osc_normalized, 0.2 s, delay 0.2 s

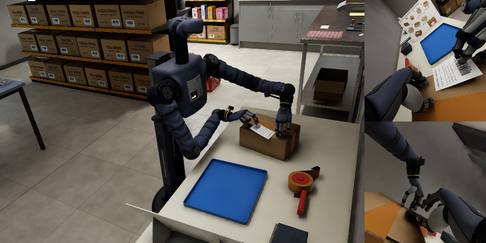R 405 121 925, 87 1 -50, 50 -4 87, 19, tips 15 29 124, 24 63 126, 6 63 125, -10 40 66, -21 39 60. L 535 144 899, 1 -1 -100, -20 98 -1, 34, tips 15 -22 124, 21 -70 125, 4 -72 125, -13 -73 122, -27 -74 109. Base. Camera 979 -1222 1786, -54 68 -49, 81 58 -9

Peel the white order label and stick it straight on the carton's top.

[0.001, 0.000, -0.002, 0.000, 0.000, 0.000, 0.59, 0.000, 0.000, 0.000, 0.000, 0.000, 0.000, 0.000, 0.000, 0.000, 0.000, 0.000, 0.000, 0.000, 0.000, 0.000, 0.000, 0.000, 0.000, 0.000, 0.000, 0.000, 0.08, 0.000, 0.000, 0.000, 0.000, 0.000, 0.000, 0.000, 0.000, 0.000, 0.000, 0.000, 0.000, 0.000, 0.000, 0.000, 0.000, 0.000, 0.000]
